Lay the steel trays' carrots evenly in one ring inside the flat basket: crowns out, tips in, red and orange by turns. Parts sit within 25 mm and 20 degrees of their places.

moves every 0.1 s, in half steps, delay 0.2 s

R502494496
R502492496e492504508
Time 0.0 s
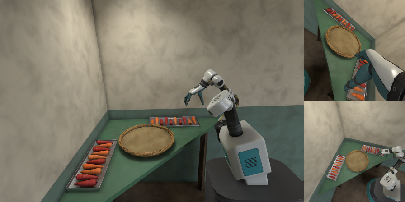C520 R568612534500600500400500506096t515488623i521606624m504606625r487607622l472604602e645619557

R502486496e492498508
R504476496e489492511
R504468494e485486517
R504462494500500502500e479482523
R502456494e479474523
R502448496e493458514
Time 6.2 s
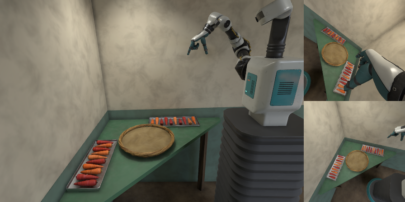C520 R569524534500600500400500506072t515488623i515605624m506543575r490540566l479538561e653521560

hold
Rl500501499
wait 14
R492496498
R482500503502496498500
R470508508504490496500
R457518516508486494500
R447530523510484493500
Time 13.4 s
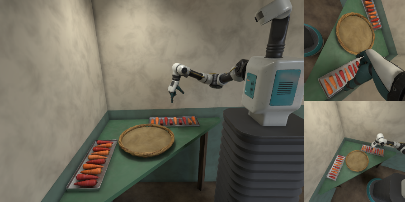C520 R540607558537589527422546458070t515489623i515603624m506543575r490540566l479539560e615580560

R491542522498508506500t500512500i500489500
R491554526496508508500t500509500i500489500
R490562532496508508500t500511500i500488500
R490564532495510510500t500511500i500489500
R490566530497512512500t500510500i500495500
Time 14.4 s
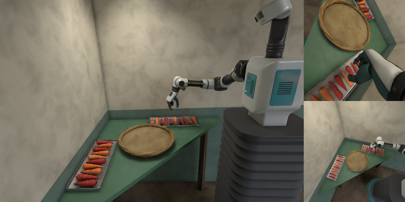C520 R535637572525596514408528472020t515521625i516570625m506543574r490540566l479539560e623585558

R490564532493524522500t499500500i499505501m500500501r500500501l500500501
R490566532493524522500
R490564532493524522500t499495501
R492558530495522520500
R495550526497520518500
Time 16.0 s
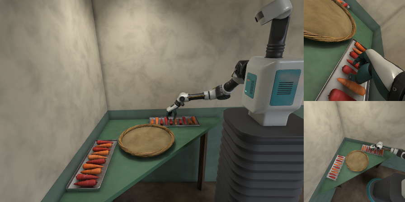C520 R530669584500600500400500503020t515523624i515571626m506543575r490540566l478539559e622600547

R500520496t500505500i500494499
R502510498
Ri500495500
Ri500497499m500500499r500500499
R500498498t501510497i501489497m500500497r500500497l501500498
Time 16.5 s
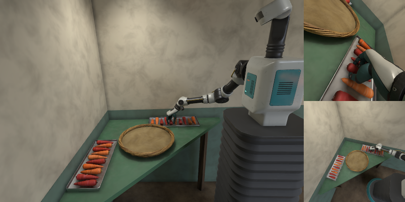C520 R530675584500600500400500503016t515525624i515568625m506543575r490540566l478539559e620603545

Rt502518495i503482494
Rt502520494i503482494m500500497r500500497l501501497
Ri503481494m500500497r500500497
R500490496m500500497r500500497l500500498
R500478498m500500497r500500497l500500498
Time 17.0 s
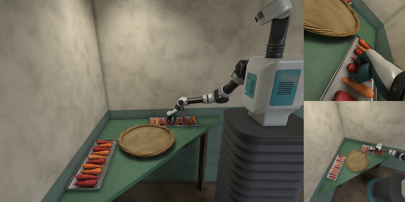C520 R530675584500600500400500503013t515527624i516566625m506543571r490540563l479540557e620603545

R498454496500498500500m500500497r500500497l500500498
R497426490500492500500
R494414468500478500500m500500497r500501497l500501498
R489422439500460500500
R482444417500446500500m500500497l500501498
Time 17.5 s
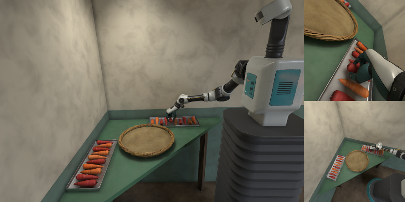C520 R530665583500600500400500499013t515527624i515566625m506544567r490540559l479540554e624597550

R479468409500438500500m500501498r499501499l500501498
R477484407500436500500
R479492407500436500500
R479496407498436500500m500501499r500501499
R481498409498438500500
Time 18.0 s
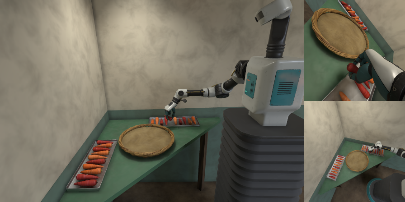C520 R525656562500600501413500452014t515527624i515566625m506544563r490542557l478542551e619599549

R481496409500438500500
R481496409500438498500
R479496407500438498500
R479496407500436500500
R483498413500440500500
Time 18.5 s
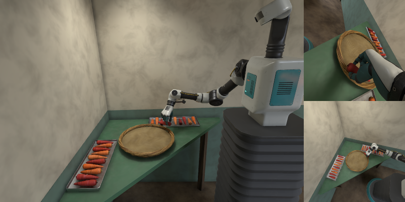C520 R520656539500600500451500413014t515527624i515566625m506545563r490542556l478542551e602608534

R484502423500446500500
R489508439500460500500
R494512462500474500500
R499512482500486500500
R500504494
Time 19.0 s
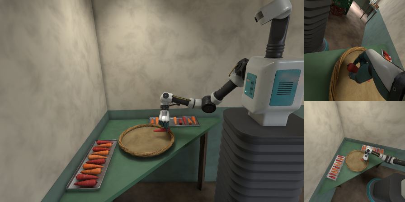C520 R516657520500600500495500400014t515527624i515566625m506545563r490542556l478542551e588610519

hold
hold
hold
hold
hold
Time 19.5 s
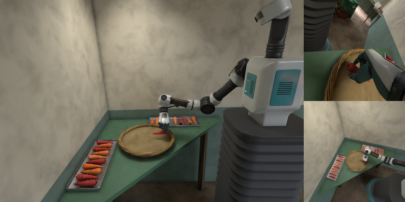C520 R515659519500600500499500400014t515527624i515566625m506545563r490542556l478542551e587610518

R504496498
hold
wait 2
R502508498
R502522498502500500500
R502532496
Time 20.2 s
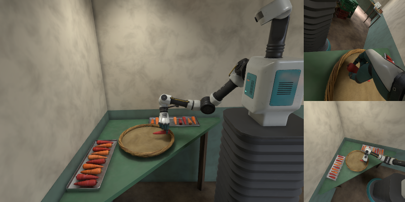C520 R516659519500600500499500400014t515527624i515566625m506545563r490542556l478542551e587610518

R502536498t501515496i502486496r500501500
R502530498t500505499i500495499r500501500
R500518498t500499500i500501500r500499500
R500502498t500497500i500502500r500499500
R502494498t500498500
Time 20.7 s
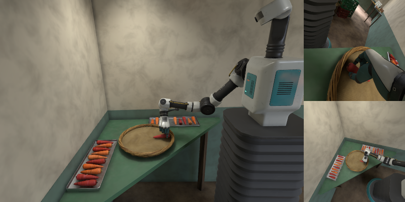C520 R516668519500600500499500400015t515526624i515567625m506545563r490543556l478542551e586611515

R502492498
hold
Rm500499502r500500502l500499501
Rt500499500i500501500m500499505r500500504l500498504
Rm500499505
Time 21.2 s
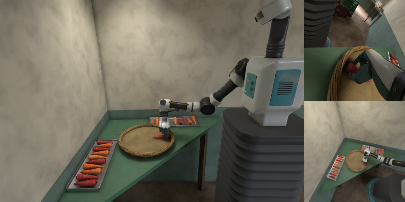C520 R516668519500600500499500400018t515524624i515569625m506545563r490542556l478542551e586611515

R502490498i500501500m500499505r500500503l501499503
R502478498i500501500m500499505r500500503l501499504
R505462510502506500500m500500505r500500503l501499504
R512450529504518498500m500500504l500500504
R523452555506534498500r500500502l500500502
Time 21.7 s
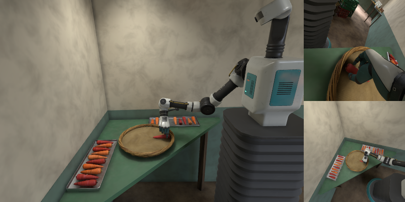C520 R516664519500600501497501400019t515523624i515570625m506543571r490542562l479539557e587611517

R532468582508548498500m500500502
R539486598510558501500
R542494606512562501500r500499501
R542496606514562503500
R540496606514562505500r500499501
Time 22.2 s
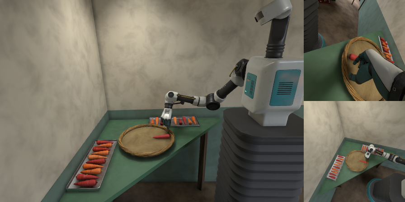C520 R524658541503600508457509410019t515523624i515571625m506543574r490541564l478539559e605608535

R540496608514560507500r500499501
R540498608514560509500
R540498610513560511500
R538498612513560513500
R534496614513560515500
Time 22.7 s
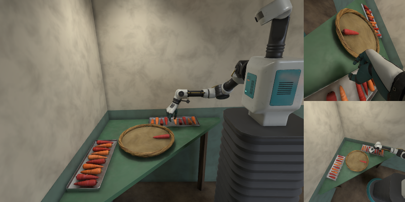C520 R534658570504598518416513447019t515523624i515571625m506543574r490540566l479539559e626594553

R530496614513560517500
R526504608511556517500
R521518595509548517500
R514528567507534512500
R506530532506520506500
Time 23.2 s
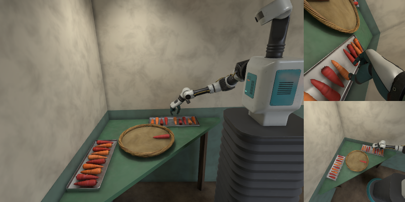C520 R541659598502597525400503494019t515523624i515571625m506543574r490540566l479539559e634586558

R501524510
hold
hold
hold
hold
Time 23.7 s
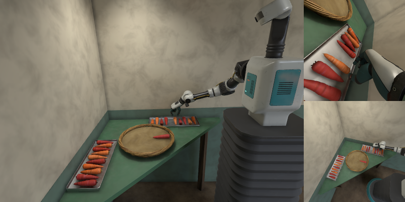C520 R542664603501596528400500503019t515523624i515571625m506543574r490540566l479539559e633592554

R500514498
R500530498
R500542498
R500542498
R500534496
R500522496t500504500i500497500
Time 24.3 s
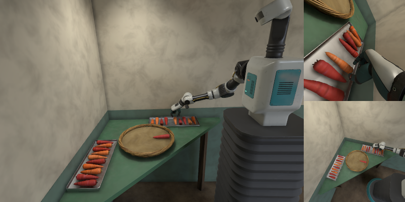C520 R542671604501596528400500503019t515523624i515571625m506543574r490540566l479539559e629598550

R500508496
R500502498t500504500i500497500
Rt500499500i500501500
Rt501506499i501494499m500500499r500500499
Rt502514497i502486497m500500497r500500497l501500498
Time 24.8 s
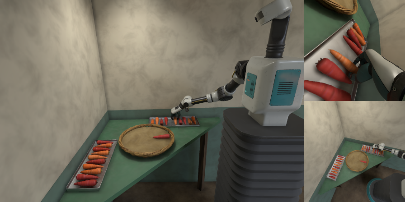C520 R542676604501596528400500503016t515526624i515569625m506543574r490540566l479539559e627600548

Rt502520495i502481495
Rm500500497r500500497l501501497
Rt501519494i502481494m500500497r500500497
Rt502519494m500500497r500500497l500500498
Rm500500497r500500497l500500498
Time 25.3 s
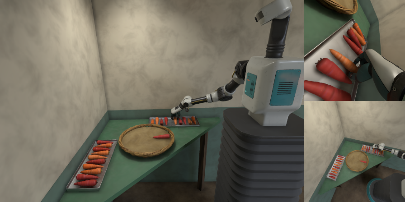C520 R542676604501596528400500503013t515528624i515567625m507543571r490540562l479540556e627600548

Rm500500497r500500497l500500498
hold
Rt501519494m500500497r500501498l500501498
R500494496
hold
R500488496m500501498r499501499l500501498
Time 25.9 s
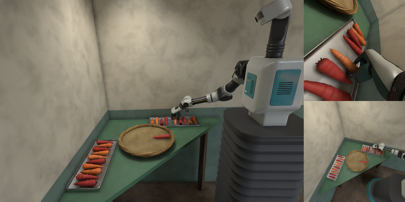C520 R542676603501596528400500503013t515528624i515567625m507543565r491540558l479540553e627600548

R500476498
R498454496500502500500
R494430492m500501499r500501499
R482420471500508500500
R463428446500516500500
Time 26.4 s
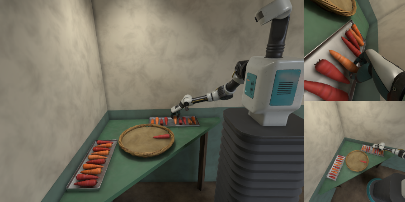C520 R541668603501596528400500504013t514528624i515567625m507545563r490542557l478542551e631595551

R442446419500526500500
R425464402500532500500
R414480391500534500500
R410490387500536500500
R412496387500536500500
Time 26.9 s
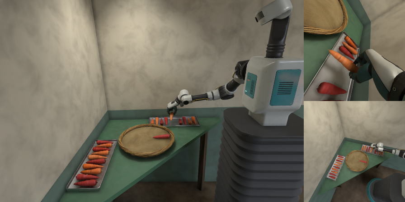C520 R529656586506596527403500523013t514528624i515567625m507545562r490542556l478542551e623607541

R414496387500536500500
R420498394500534500500
R425502404502532500500
R444508427502524500500
R466512452502514500500
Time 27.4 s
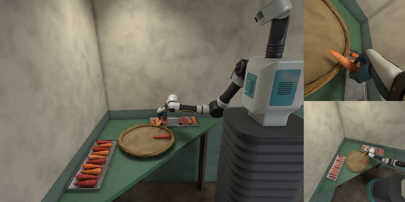C520 R507656558514596523415500552013t514528624i515567625m507545562r490542556l478542551e595618509

R485512477500506500500
hold
hold
hold
hold
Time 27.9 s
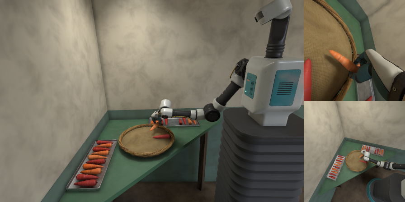C520 R500659549517596522420500560013t514528624i515567625m507545562r490542556l478542551e589617502

R502496496
hold
R504496498
hold
hold
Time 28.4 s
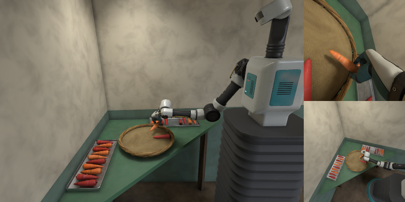C520 R501659549517596522420500560013t514528624i515567625m507545562r490542556l478542551e589617502

R502496498
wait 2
R502508498
R502520498
R502532498
R500534498t501514496i503485496r500501500
R502528498t500505499i501495499
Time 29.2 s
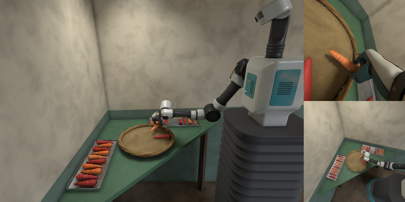C520 R501662549517596522420500560013t514528624i515567625m507545562r490542556l478542551e589617502

R502518498t500499500i500501500r500499500
R502504498t500497500i499503500r500499500
R502494498
hold
R502494498502502500500t500498500m500499502r500500501l500499501
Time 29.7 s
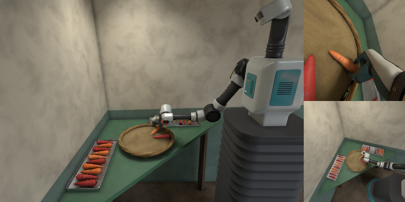C520 R501668549517596522420500560017t514525624i515570625m507545562r490542556l478542551e589617502

Rm500499506r500498503l501497503
R500496498500500500500t501498500m500500507r500499506l500499504
Rm500500506l500499503
R502496498m500499506r500500503l500500506
R502488498r500500502
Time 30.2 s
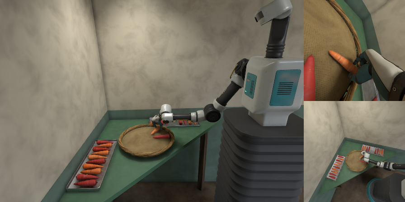C520 R501668549517596522420500560020t514523624i514570625m507544568r490540560l478540554e589617501

R502478498r500500502
R506462508500498500500m499500502r500500502
R514448529500490500500r500500502
R527450562500480500500r500500502
R539470592500470500500
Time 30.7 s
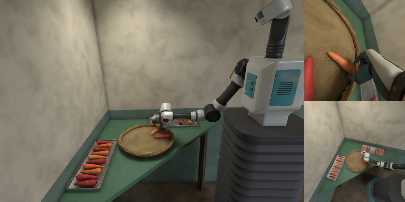C520 R501663551516596522420500559019t515523624i515571625m506543574r490540564l478539559e591618504

R546488611500464500500m500501500
R546494615500462500500
R544494611500464502500
R543494604500464502500
R541498596500466500500
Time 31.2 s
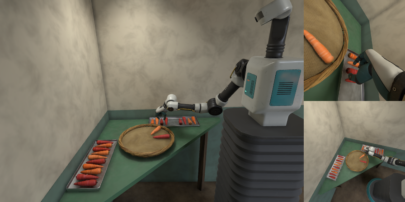C520 R511658576510596526406500534020t515523624i515571625m506543574r490540566l478539559e605612530

R537502590500470500500
R532510578500476500500
R523516559500480502500
R516522537500486502500
R509524517500492500500
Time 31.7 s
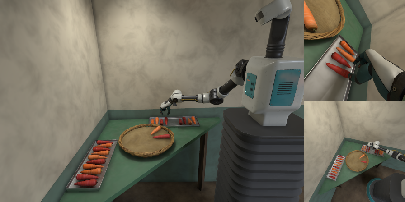C520 R519659600502596528400500508020t515523624i515571625m506544574r490540566l478539559e609601544

R504516504
hold
R502498496
hold
hold
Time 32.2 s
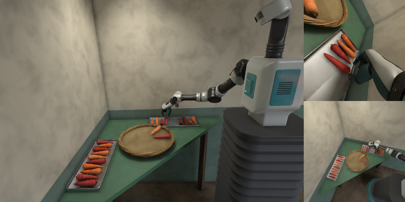C520 R521664604501596528400500503020t515523624i515571625m506544574r490540566l478539559e607601544

hold
hold
R500496498
hold
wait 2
R500512498
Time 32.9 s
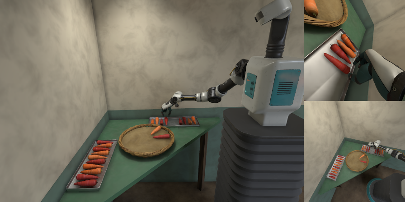C520 R521664604501596528400500503020t515523624i515571625m506544574r490540566l478539559e607601544

R500528498
R500540496
R500538498
R502530496
R502518496t500504500i500496500
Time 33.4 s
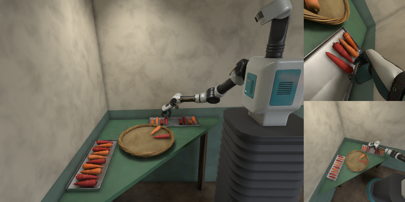C520 R521671604501596527400500503020t515523624i515571625m506544574r490540566l478539559e601602541

R502508496
R502502498t500504500i500496500
Rt500499500i501500500
Rt500506499i501493499m500500499r500500499
Rt501514497i502485496m500500497r500500497l501500497
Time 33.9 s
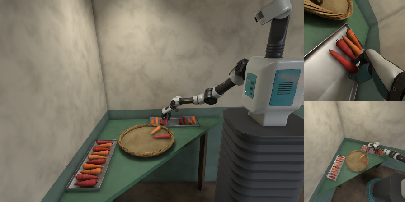C520 R521675604501596528400500503016t515525624i515569625m506544574r490540566l478539559e599602539

Rt502519495i502481494
Rm500500497r500500497
Rt502520494i503481494m500500497r500500497l501501498
Rm500500497l501501498
R502494494m500500497r500500497l500500498
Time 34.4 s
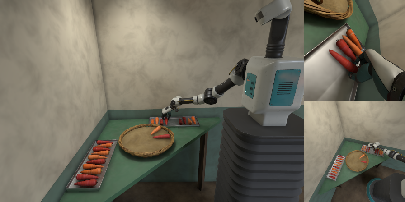C520 R521676604501596528400500503014t515527624i515566625m506544570r490540562l479539556e599602539

Rm500500497r500500497l500500498
R504494496
Rm500500497r500501498l500501498
hold
hold
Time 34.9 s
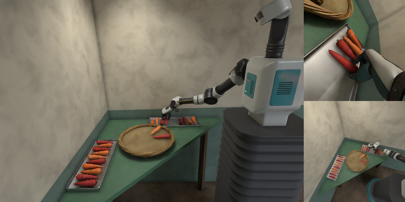C520 R521675604501596528400500503013t515527624i516566625m506544566r491540558l479540553e599602540

R502486496m500501498r499501499l500501499
R502474496
R500452496
R497432490500502500500r500501499
R484420467500506498500
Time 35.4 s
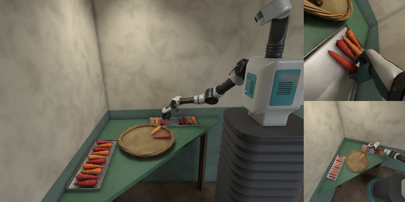C520 R521673604501596528400500503014t515527624i516566625m506545563r490542557l478542552e603602541

R465424438500510498500
R448442415500514496500
R439464403500516496500
R434482394498518496500
R434490394498518496500
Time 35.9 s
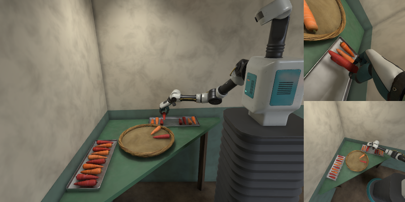C520 R513657591505596528401502511014t515527624i516566625m506545562r490542556l478542551e604606537

R435494396498518496500
R437496397500518496500
R443502405500516496500
R450504417500514496500
R467508444500510498500
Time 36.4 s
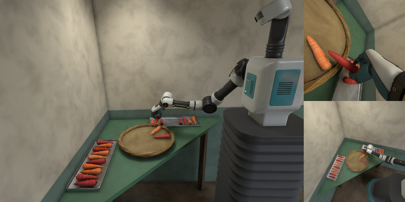C520 R495656563513596525404506528014t515527624i516566625m506545562r490542556l478542551e586611515

R484512469
R497508488500502500500
hold
Rt503519494r500501499
hold
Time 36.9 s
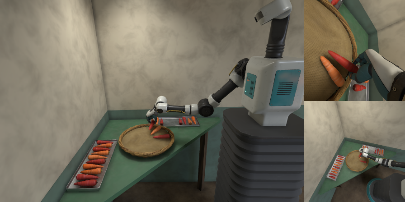C520 R490658555516596524406507533014t515527624i516566625m506545562r490542556l478542551e581610508

hold
hold
hold
R502498500
hold
hold
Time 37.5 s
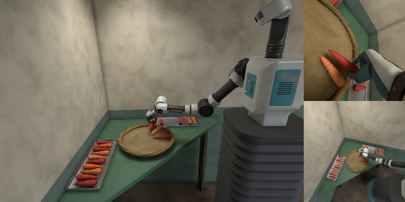C520 R490658555516596524406507533014t516527624i516566625m506545562r490543556l478542551e581610508

hold
R502508498
R502520498
R502532498
R500534498t501515496i501486496
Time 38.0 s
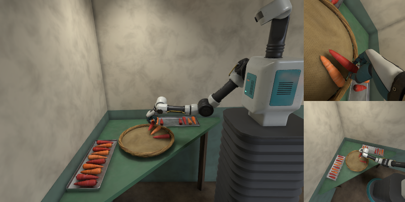C520 R490662555516596524406507533014t516527624i516566625m506545562r490543556l478542551e580610508

R500528498t500505499i500495499
R502516498t500499500i500501500
Rt500497500i501502500
R502494498i501502500
hold
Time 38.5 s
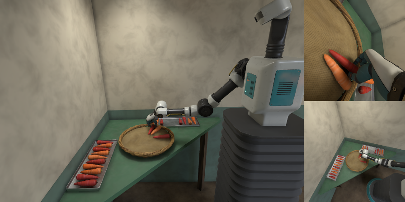C520 R490668555516596524406507533017t516525624i515569625m506545562r490543556l478542551e580610507

Rm500500501r500499501l500500501
Rt500499500m500499506r500498504l501498503
Rt499499500i499501500l501497504
Rm500500506r500499507l501497504
R502490498m500500506r500499505l500499505
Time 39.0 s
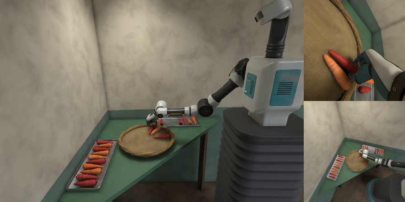C520 R490667555516596524406507533018t516523624i516570625m506544567r490541559l479540554e579610507

R502482498m500500502r500500504
R502470498m500500502r500500502l500501503
R502456498m500500502r500500502
R502448498
R502448498m500500502
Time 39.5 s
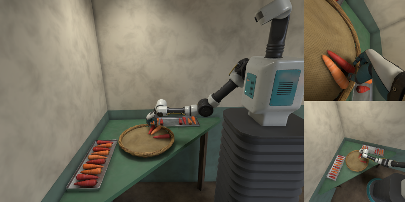C520 R490662555515596524406507533019t515523624i515571625m506543572r490541565l479539559e580610508

R502456498
R502466498m500500501
R502478498
R500486498
hold
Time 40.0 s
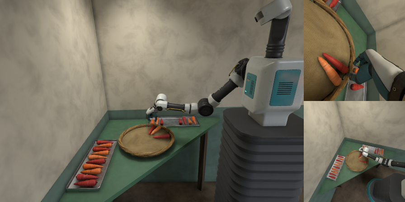C520 R490653555515596524406507533019t515523624i515571625m506543574r490540566l479539559e580610509

hold
hold
B501501499
B505503495
R502496496 B512507490
B518510485
